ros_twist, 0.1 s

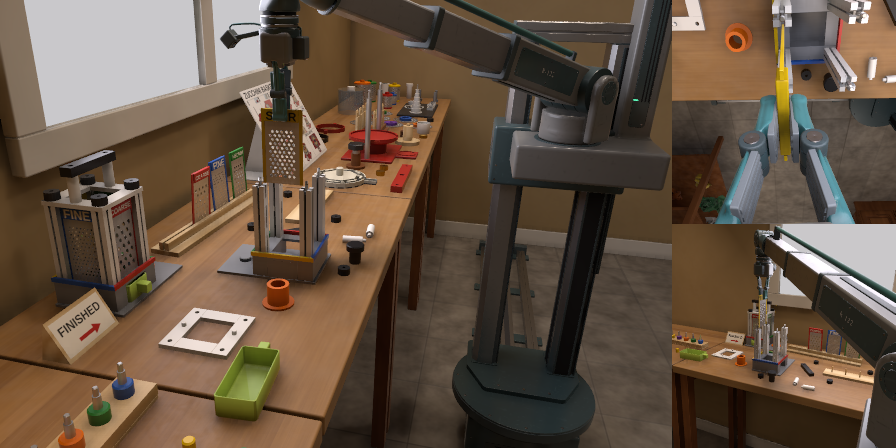R 638 -569 329, 0 0 -100, -100 -2 0, 7. Base. Camera 1564 -240 508, -90 -22 -37, -24 97 2

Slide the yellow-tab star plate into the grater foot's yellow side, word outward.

twist: {linear: {x: 0.000, y: 0.000, z: -0.040}, angular: {x: 0.00, y: 0.00, z: 0.00}}
gripper: {position: 0.000}
cmd_vel: {linear: {x: 0.000, y: 0.000}, angular: {z: 0.00}}
